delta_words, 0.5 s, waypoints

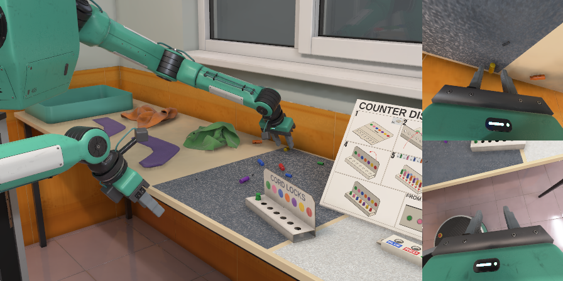R -139 438 967, 50 78 37, 59 0 -81, 49. L 248 520 1655, 35 83 44, -80 1 61, 40. Camera 552, -1 29 96, 100 2 0

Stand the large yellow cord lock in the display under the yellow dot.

R right 0 L down 12 near 3 tipaway 0 close 12
